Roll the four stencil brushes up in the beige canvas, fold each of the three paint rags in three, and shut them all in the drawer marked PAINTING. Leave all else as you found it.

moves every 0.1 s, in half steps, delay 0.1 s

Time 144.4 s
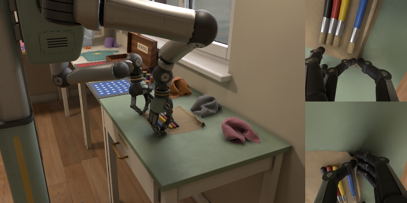C523 R504637499497600499408497460000t500493643i523507645m500510646r477507645e528528440 L485636545514599491420506440000t500511644i523422645m500494645r477422645e394596551

R509482505 L509482505497506505500t500499500i500494497m500501500r500494497
R511484504 L512482507497506505500i500492496r500492496e532496513
R513486505 L515484506498506503500t500498500i500492496r500492496
R517488507 L517488507498508503500i500494496r500493496
R516490509 L517490507498508503500i500496497m500502499
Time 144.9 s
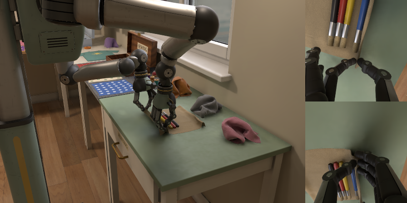C523 R508633500497600499408497460000t500493643i523507645m500510646r477507645e528525440 L488632546509599489417502445000t500511644i523413641m500493645r477413641e400595555

R516490509 L518490508498508503500t500498499
R517490507 L518490508499508502500i500498499m500503499r500498499
R515492506 L512492507499506502500
R509492505 L509494505501504503500i500499500
R503494502 L503496502
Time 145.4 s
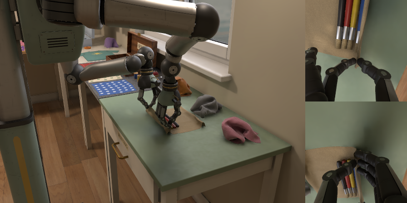C523 R512631502497600499408497460000t500493643i523507645m500510646r477507645e529523441 L493630548506599487413498450000t500511644i523410638m500493645r477409638e407595555

hold
hold
hold
R500498500 L502496501
R503496502 L505494503
R507492504 L507492504
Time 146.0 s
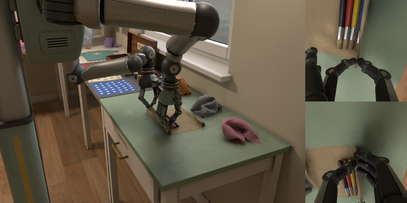C523 R513630503497600499408497460000t500493643i523507645m500510646r477507645e529523441 L494630549505599487413498451000t500511644i523409638m500493645r477409638e408594556

R509490505 L509490505
R510490503 L509490505
R510490503499500502500 L510492503
R510492506 L511494504499502502500
R512494507498500503500 L513496505
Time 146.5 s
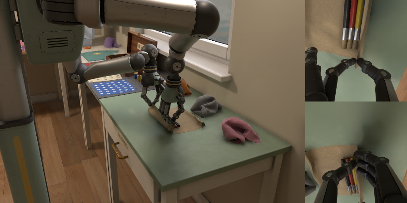C523 R516628504496600499408496460000t500493643i523507645m500510646r477507645e529522441 L496628550505599487413498451000t500511644i523409638m500493645r477409638e411594556

R513498505496500507500 L512498507498504503500e519498483
R512500507496500507500 L512500507497506505500e519500471
R512500507498500508500 L513500505497506505500e520500468
R513500505498500508500 L510500506497504505500e520498472
R510500503497500505500 L509500505498504503500e519498479
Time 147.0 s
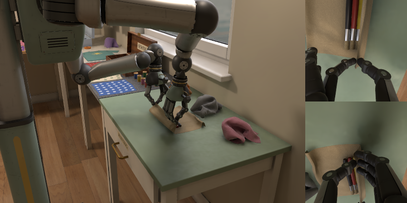C523 R520628506490599496409489460000t500493643i523507645m500510646r477507645e529521444 L500628552500599485411493455000t500511644i523409638m500493645r477409638e416593551

R505500503498500503500 L505502503498504503500e514498483
R503500502499500502500 L502500501
L500498500
hold
hold
R500502500 L500500500502500497500
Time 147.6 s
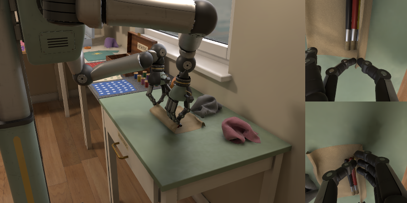C523 R521629507487599495409486460000t500493643i523507645m500510646r477507645e528522446 L502628552497599483410490457000t500511644i523409638m500493645r477409638e419593548

R502504501 L502504501503498495500
R502508504 L502510501504498493500
R502512504 L504512500503498490500
R502512504 L503510499503500490500
R502506501 L502506501503500495500
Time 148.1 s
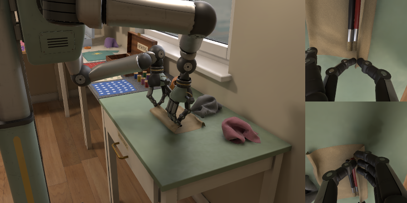C523 R522631507487599495409486461000t500493643i523507645m500510646r477507645e528523447 L503630553503599486410496456000t500511644i523409638m500493645r477409638e416594547

R500502500 L500504500502500497500
hold
L498498499
hold
hold
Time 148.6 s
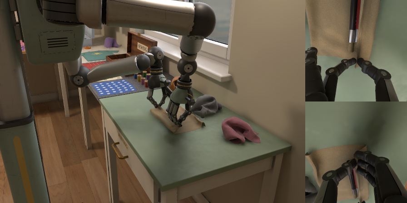C523 R523632508487599495409486461000t500493643i523507645m500510646r477507645e528523448 L503631553506599487410499456000t500511644i523409638m500493645r477409638e415594546

R500498500501500498500t500501500i500501501m500498500r500501501 L500498500i500497498m500501500r500497498
R502498501502500497500t500497501i500503501m500501500r500503501 L502498501t500501500i500492494m500497501r500492494
R501498503503500495500t500493502i500506501m500503501r500506501e501492503 L503498502t500503500i500489491m500494501r500489492
R501498503501500494500t500494502i500504501m500502501r500504501 L503498502t500502501m500495501r500491492
R501498503501500494500t500493501i500506500m500504500r500506500 L502500501t500505501i500494495m500494501
R502498501503500495500t500497500i500502500m500501500r500502500 L502500501t500502500m500498500r500497498
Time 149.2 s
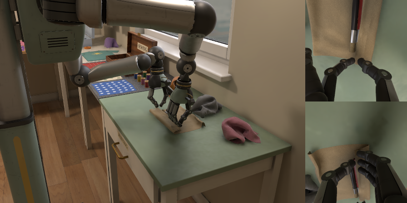C523 R523632508491599496409490460006t500488644i523511646m500512647r477511646e528522448 L504631553506599487410499456006t500513645i523400631m500489646r477399631e416594546

R504498500503500495500t500495500i500505500m500504500r500504500 L504498500t500505500m500495500r500498498
R503498502503500495500t500498500i500501500m500502500r500501500 L504498500t500501500m500499500r500496496
R501498503503500495500t500495500i500504500m500505500r500504500 L503498502t500504500m500496500r500498498
R502498501t500494500i500506500m500506500r500506500 L503498502t500506500m500494500
R500498500501500498500t500494500m500506500r500506500 Lt500506500
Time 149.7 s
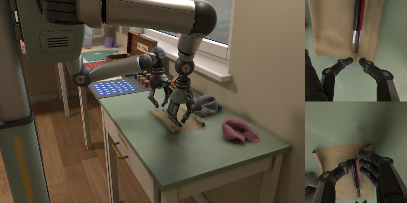C523 R525632509496600499408495460014t500483645i523515646m500515647r477515646e528522447 L506631554505599487410499456014t500517645i523397629m500485647r477398629e417593546

R500498500501500498500
hold
hold
R502500501499500497500 L502498501
R506500506500500496500 L508498502501500498500
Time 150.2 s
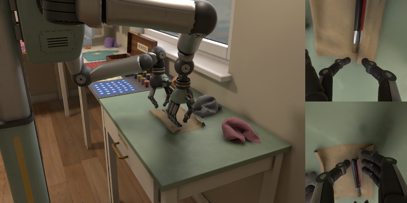C523 R525632509497600499408497460026t500478645i523521646m500521647r477521646e528522447 L506631554506599487410499456025t500522645i523397629m500479647r477397629e418593546

R513500510503500495500 L516500504502498497500
R516500512504500493500 L520502505502498497500
R518500513504500493500 L522500506503500495500
R518500513504500493500 L522500506503500495500
R518502513501500494500 L519504506
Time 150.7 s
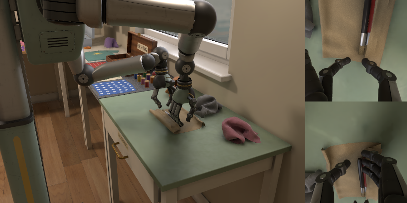C523 R529632512502600501408502460026t500477645i523521646m500521647r477521646e528522448 L511632555508599489411502455025t500522645i523397629m500479647r477397629e421592545

R517506510500500496500 L519506506
R517504510 L518504508501500498500
R517500507 L517500510
R513492505 L513492510
R512486502 L511486509
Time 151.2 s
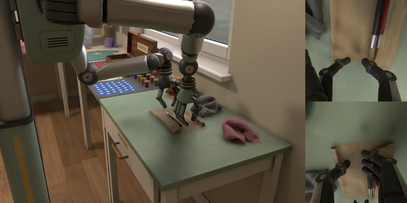C523 R535633514505600502408505460026t500477645i523521646m500521647r477521646e527523450 L517633557510599490411504455025t500522645i523397629m500479647r477397629e425591544

R512480502 L509482508
R512478502 L508480507
R509480500 L505482507
R504486500 L504486505
R502492501
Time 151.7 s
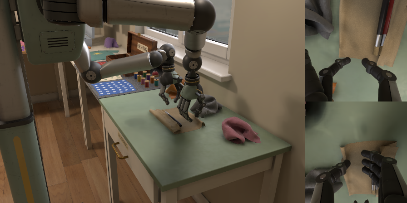C523 R538629515505600502408505460026t500477645i523521646m500521647r477521646e528520450 L519629559510599490411504455025t500522645i523397629m500479647r477397629e429589546

L500498500
hold
hold
R485498503499500502500t500502500i500499500m500498500r500499500 L488496505499500497500
R468498507500500504500t500505500i500495500m500495500r500495500 L477496512500500496500
